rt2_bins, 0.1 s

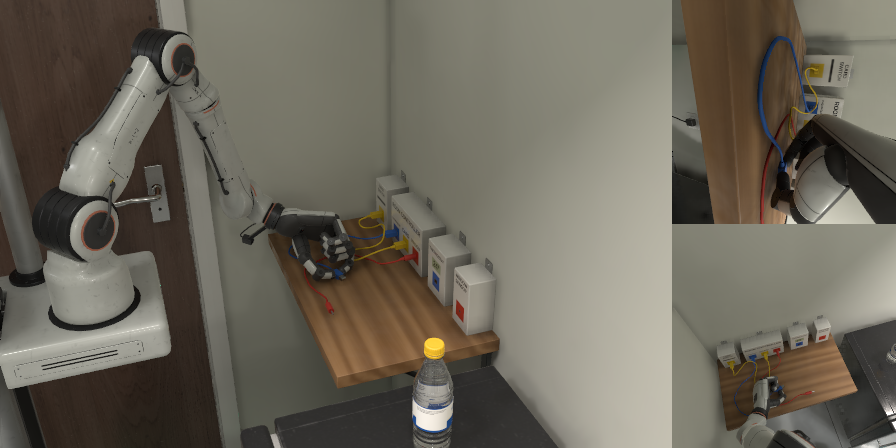R 588 128 7, 25 -78 -58, 95 30 0, 1, tips 24 50 154, 26 82 157, 9 62 101, -14 57 90, -30 56 81. Base. Camera 176 -1283 936, 24 85 -47, 95 -30 -4

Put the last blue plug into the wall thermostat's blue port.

0 128 128 129 128 128 128 255 128 128 128 128 128 128 128 128 127 128 128 127 128 128 127 128 128 128
